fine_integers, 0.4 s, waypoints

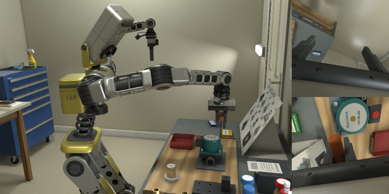R 594 -163 169, 0 0 -100, -98 22 0, 17. L 311 448 404, 0 0 -100, 0 100 0, 110. Base. Camera 288 -1325 615, -1 97 -25, 100 0 -4
59436,-16295,16920,-19636,24496,-2,1722,31102,44792,40381,-28,31412,-11,11000,0,0,0

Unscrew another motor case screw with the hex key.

59284,-16281,16815,-28194,13853,-18,4,31127,44790,40388,-26,31415,-11,11000,-12,-4,0
